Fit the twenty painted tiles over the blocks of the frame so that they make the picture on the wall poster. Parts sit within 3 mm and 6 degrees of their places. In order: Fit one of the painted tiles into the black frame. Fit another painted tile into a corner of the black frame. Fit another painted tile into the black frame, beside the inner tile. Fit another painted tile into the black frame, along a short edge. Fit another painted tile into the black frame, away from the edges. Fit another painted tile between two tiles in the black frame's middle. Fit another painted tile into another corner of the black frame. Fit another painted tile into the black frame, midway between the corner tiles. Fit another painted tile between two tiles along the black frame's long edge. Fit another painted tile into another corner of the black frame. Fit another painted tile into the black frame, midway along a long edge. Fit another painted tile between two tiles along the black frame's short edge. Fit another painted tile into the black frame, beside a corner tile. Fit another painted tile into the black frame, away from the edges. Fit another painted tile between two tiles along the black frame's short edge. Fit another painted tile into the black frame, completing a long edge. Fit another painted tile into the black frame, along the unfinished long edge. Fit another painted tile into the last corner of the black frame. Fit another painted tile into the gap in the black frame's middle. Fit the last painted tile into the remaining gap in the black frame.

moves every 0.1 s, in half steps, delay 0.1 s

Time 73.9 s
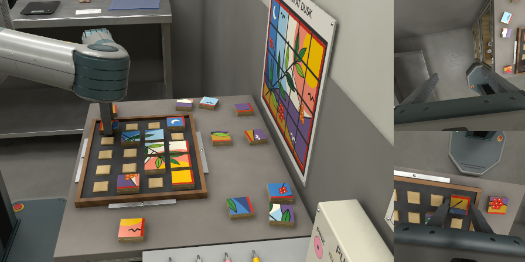C533 R433663509500600500490500600057e453582428 L453594624500600500510500400128e397561678

R486460556500494500500
R478484600500490500500
R471504631500486500500
R470520627500488500500e529522646
R475526601500490500500e517524615
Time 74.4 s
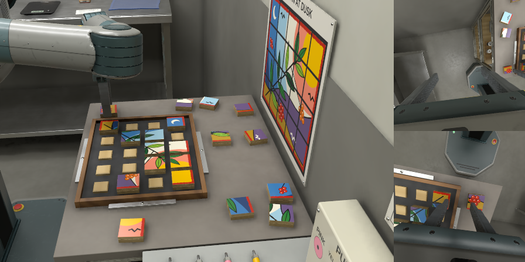C533 R429659530500600499483501599064e459579452 L453594624500600500510500400128e397560678

R484520556e507518564
R491510523e502508528
Re500500506
hold
hold
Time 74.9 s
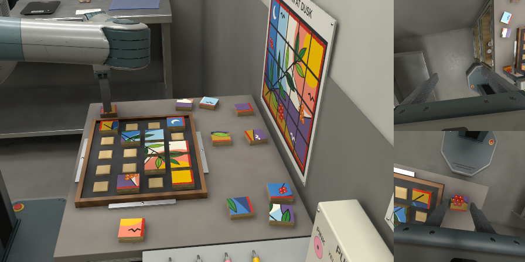C533 R427661537500600499481501598064e460580461 L453594624500600500510500400128e397561678

R498522499
R499542498
R499544496
R501526498501500498482
hold
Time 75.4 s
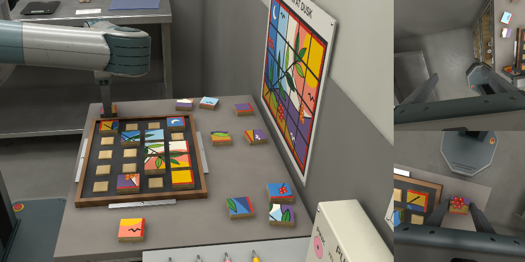C533 R427668537500600499481501598064e460585461 L453594624500600500510500401128e397561678

hold
hold
R497496497
R497472497
R499448496500496500504
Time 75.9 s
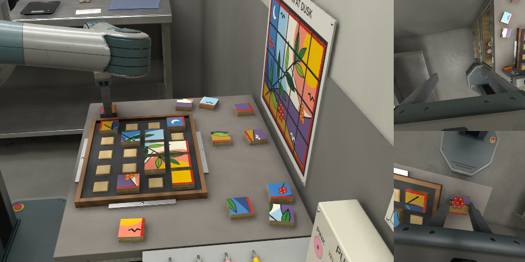C533 R427667537500600499481501598053e460585461 L453594624500600500510500400128e397561678

R501444484500478500500
R504458466500456500500
R506470441499424502500e495466436
R511474424499398502500e489464416
R512480414500382500500e483466406
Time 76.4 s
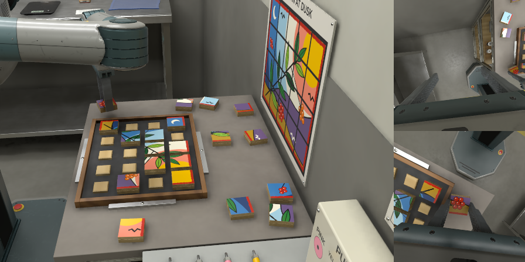C533 R429658529500600500444500583053e459576452 L453594624500600500510500400128e397561678

R511490412500376500500e479478400
R511496412500378500500e474482403
R510498413500378500500e469484404
R510498413500380500500e465484405
R510500413498380499500e462490406
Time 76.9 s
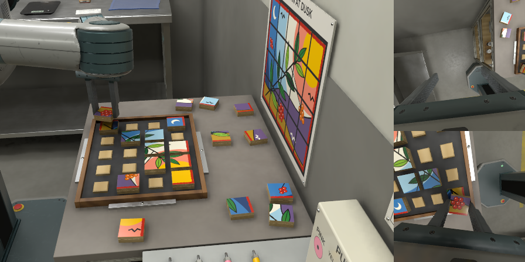C533 R431656512500600501401500514053e455572434 L453594624500600500510500400128e397561678

R510498415498382499500e459490411
R511498418498384499500e456488414
R511498420500386500500e450486413
R509500417500386500500e445488416
R509500419498386499500
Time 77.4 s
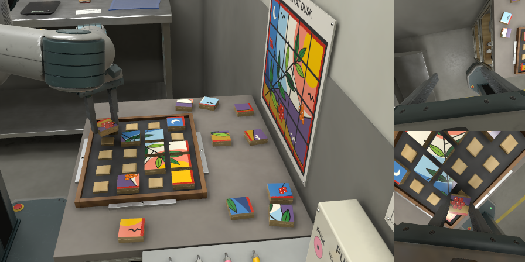C533 R434656492500600501433501426053e443569410 L453594624500600500510500400128e397561678

R509506419498388499500
R509510424498394499500
R509514434498408499500e452502443
R506516450498428499500
R504510470498456499500
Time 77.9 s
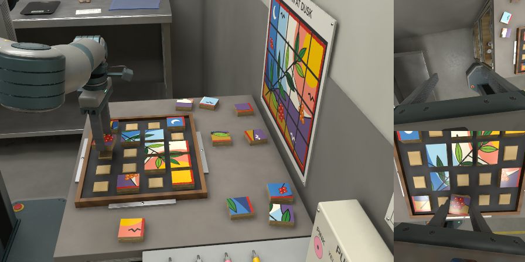C533 R436659478500600501497501400053e433569396 L453594624500600500510500400128e397561678

hold
R499500496500494500500
hold
hold
R496512501
